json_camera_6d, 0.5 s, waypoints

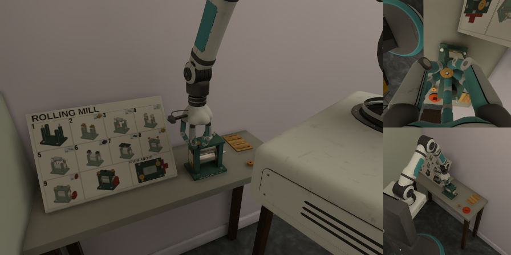R 18 55 799, 0 89 46, 34 -43 84, 19, tips 0 -18 146, 16 -7 146, 12 12 146, -9 15 145, -18 -3 146. Base. Camera 1364, 0 -89 -46
{"arm": {"position": [0.018, 0.055, 0.799], "rotation": [-0.941, -0.157, 0.298, 0.337, -0.429, 0.838], "gripper": 0.019, "thumb": [0.000, -0.018, 0.146], "index": [0.016, -0.007, 0.146], "middle": [0.012, 0.012, 0.146], "ring": [-0.009, 0.015, 0.145], "little": [-0.018, -0.003, 0.146]}, "base": [0.000, 0.000, 0.000]}

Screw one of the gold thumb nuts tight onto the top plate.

{"arm": {"position": [0.018, 0.055, 0.799], "rotation": [-0.940, -0.159, 0.302, 0.341, -0.428, 0.837], "gripper": 0.005, "thumb": [0.000, -0.006, 0.140], "index": [0.002, 0.004, 0.136], "middle": [-0.002, 0.003, 0.136], "ring": [-0.004, -0.001, 0.137], "little": [0.001, -0.007, 0.136]}, "base": [0.000, 0.000, 0.000]}
